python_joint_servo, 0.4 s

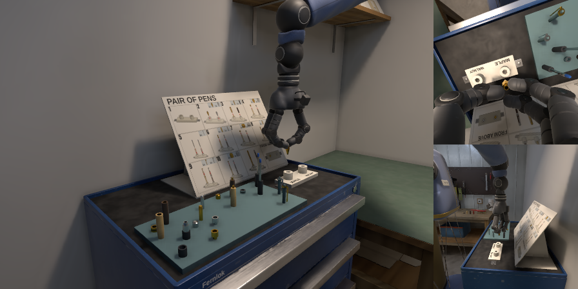R joints 126 56 -136 133 -67 5 100, 551 -349 112, 0 0 -100, 51 86 0, 1, tips 0 -14 159, 15 13 161, -15 7 158. Torso joints 818. Base. Camera 205 399 312, 62 -75 -23, -78 -63 -2
arm.servo_j([2.203, 0.981, -2.370, 2.314, -1.167, 0.080, 1.745])
arm.gripper.move(0.001)
arm.move_thumb(0.000, -0.014, 0.159)
arm.move_index(0.015, 0.013, 0.161)
arm.move_middle(-0.015, 0.007, 0.158)
torso.move(0.818)
base.move(0.000, 0.000, 0.000)

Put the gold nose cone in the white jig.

arm.servo_j([2.083, 1.010, -2.290, 2.307, -1.197, 0.006, 1.738])
arm.gripper.move(0.000)
arm.move_thumb(0.000, -0.009, 0.156)
arm.move_index(0.015, 0.006, 0.157)
torso.move(0.817)
